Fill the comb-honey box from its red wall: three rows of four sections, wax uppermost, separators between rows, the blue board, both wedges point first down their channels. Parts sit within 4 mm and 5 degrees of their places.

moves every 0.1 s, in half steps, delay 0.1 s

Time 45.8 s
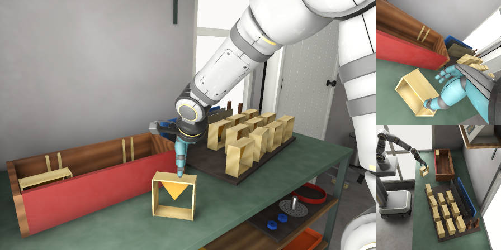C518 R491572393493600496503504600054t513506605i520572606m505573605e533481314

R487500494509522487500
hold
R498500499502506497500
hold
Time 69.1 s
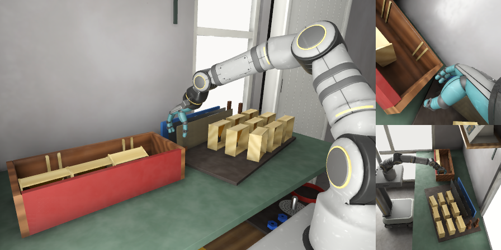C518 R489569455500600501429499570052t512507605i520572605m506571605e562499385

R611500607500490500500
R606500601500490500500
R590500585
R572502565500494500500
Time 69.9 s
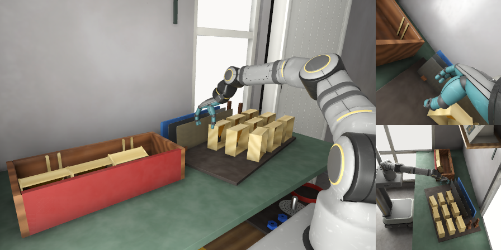C518 R513569478499600500424499565052t512507605i520572605m506571605e573514394

hold
hold
B501496500
B505486500
B511470500
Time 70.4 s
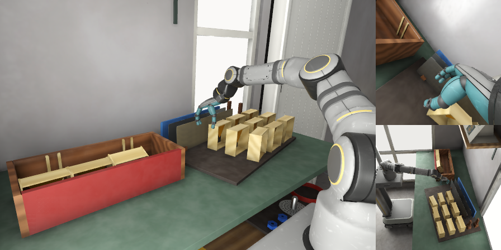C518 R514569479500600501424499565052t512507605i520572605m506571605e574514396

B516456500
R504504508499500502500 B518448500
B518447500
B517451500
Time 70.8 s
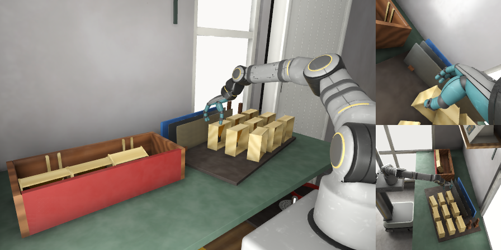C518 R524569495499600501424499565052t512507605i520572605m506571605e582514409

B514461500
B509475500
hold
hold
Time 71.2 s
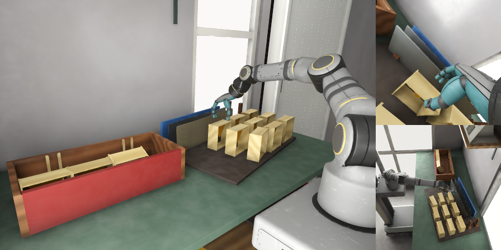C518 R532570508499600500424499565052t512507605i520572605m506571605e591514423

hold
hold
hold
hold
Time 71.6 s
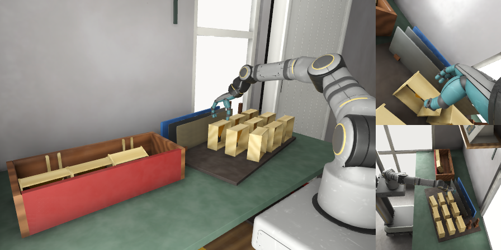C518 R532569507499600501424499565052t512507605i520572605m506571605e591514424

hold
R498514499t500499500i500501500m500501500
R499528497
R499538497
R499536497
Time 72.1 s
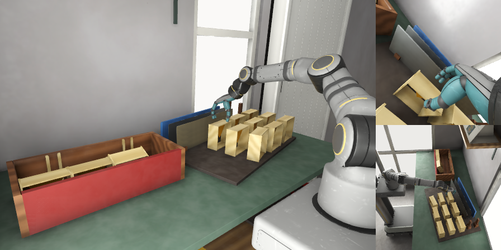C518 R532572507499600501424499565054t512506605i520572605m506572605e592515424

R498526499
hold
R500506500
hold
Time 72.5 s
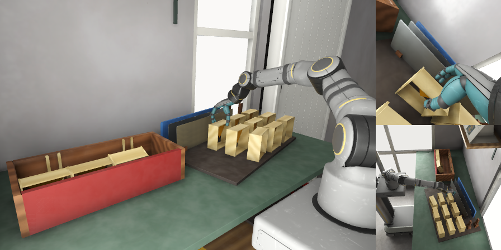C518 R532576507499600501424499565054t512506605i520572605m506572605e592516424

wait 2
Rt500502500i500497500m500497501
Rt500507500i500495500m500495501
Rt500509500m500495500
Rt500503500i500495500m500495500
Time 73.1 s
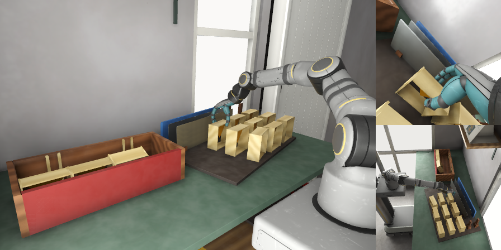C518 R532576507499600501424499565047t512510605i520569605m506569606e592516424

Rt500504500i500495500m500495500
Rt500501500i500499500m500499500
Rt501506499i500498500m500498499
Rt501507499m500498499
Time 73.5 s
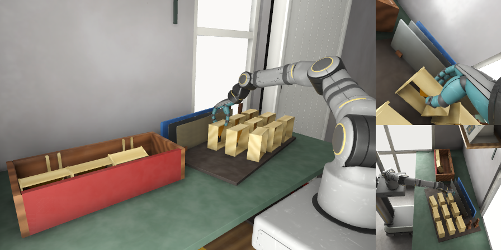C518 R532576507499600501424499565041t513512605i520565605m506565606e592516424

Rt500507499i500496500m500496499
Rm500495499
R500494500i500495499
R500472500
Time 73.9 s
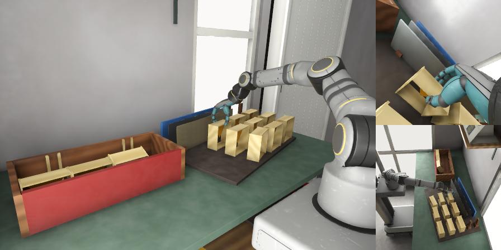C518 R532576507499600501424499565038t513514605i520565606m506565605e592516424

R498444499t500507499i499497499
R496408495
R491382489
R477372473500502500500
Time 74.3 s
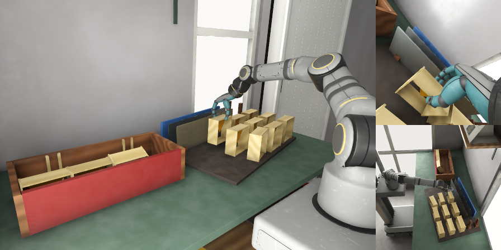C518 R531567506499600501424499565038t513514604i520565605m506564605e591514423

R463378455501504498500
R442400432501506498500
R427424412501508498500e485426447
R414452396501508498500
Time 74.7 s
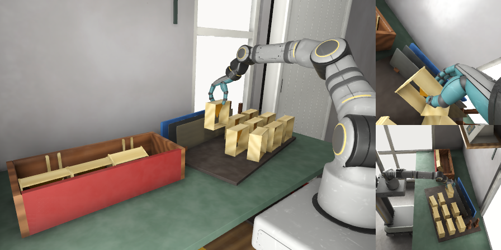C518 R526550500500600501425499566038t513514604i519565605m506564605e589505418

R405474387501508498500
R403490383501510498500
R401496382501510498500
R402498381501510498500
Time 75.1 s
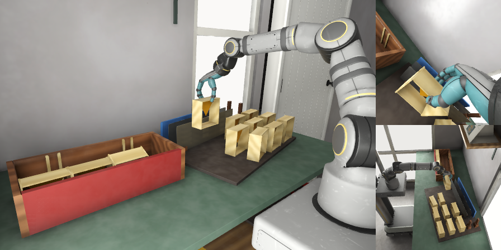C518 R512546483501600502428499570038t513514604i519565605m506564605e586494409

R402498381501510498500
R400500379499510497500
R402500381499510497500e449478454
R401500382499510497500e449486461
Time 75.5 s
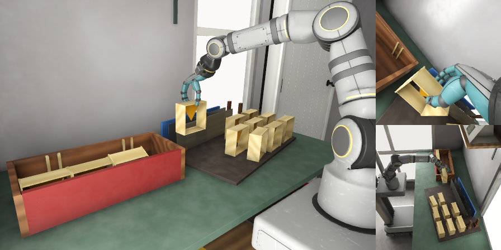C518 R495546463502600502433500574038t513514604i519565605m506564605e576486398

R401498382501510498500e449492468
R403498386501510498500
R410498391501508498500
R425498408501508498500
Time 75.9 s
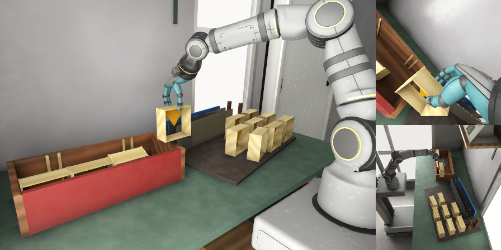C518 R482546447504600503436500577038t513514604i519565605m506564605e570485394

R440498428
R461498454
hold
R492500490
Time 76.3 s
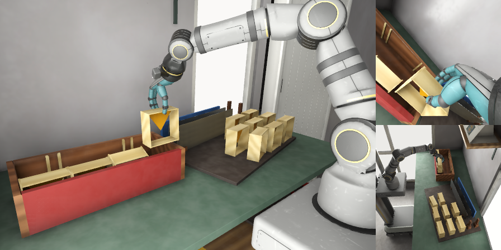C518 R473545436504600503438500579038t513514604i519565605m506564605e564486392

hold
hold
hold
hold
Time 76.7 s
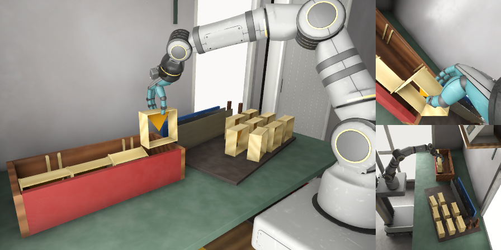C518 R472546436504600503438500579038t513514604i519565605m506564605e563486392

hold
R503498502
hold
hold
hold
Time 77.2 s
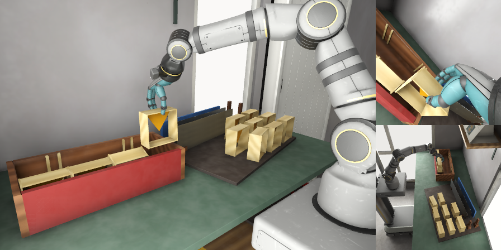C518 R473545436504600503438500579038t513514604i519565605m506564605e563486392

hold
R502510501503500499500
R499518502
R497524501504498498500
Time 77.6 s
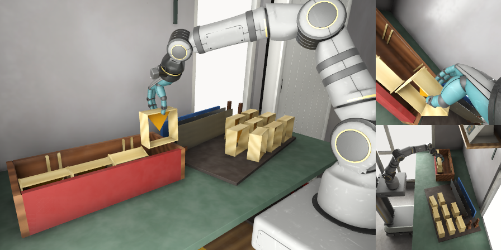C518 R473546436504600503438500579038t513514604i519565605m506564605e563486392

R494524498
R495524497500500500500
R495524497
R499532497498500503500
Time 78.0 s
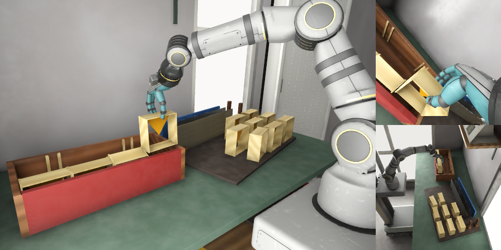C518 R472549436505600505438499578038t513514604i519565605m506564605e562487392

R503542502498500503500
R509560504497500505500
R511574505497500505500
R512582503497500505500
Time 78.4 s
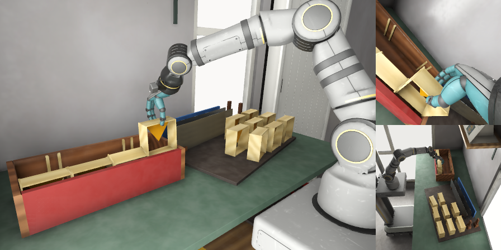C518 R472555435504600504438499578038t513514604i519565605m506564605e561487393

R512584501497500505500e492514516
R510576500
R507568497
R504556498
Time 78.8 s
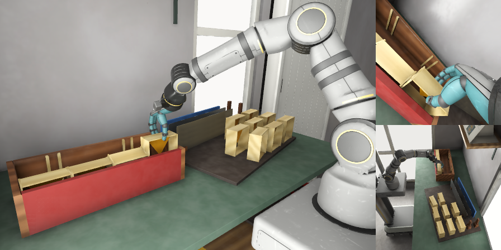C518 R473567436501600502438499579038t513514604i519565605m506564605e560489395

R503544499
R503528499
hold
hold
